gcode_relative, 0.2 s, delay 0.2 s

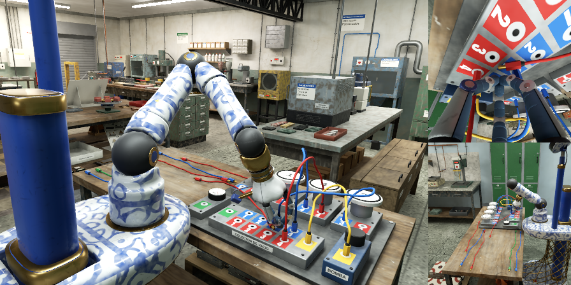R 337 -269 933, 32 -26 -91, 94 22 26, 1, tips 0 -9 146, 6 3 146, -8 4 145. Base. Camera -372 -610 1363, 74 62 -26, 64 -76 3

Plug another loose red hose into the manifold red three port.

G91 G1 X0.3 Y-0.4 Z-3.3 A0.0 B0.0 C0.0 S2.5
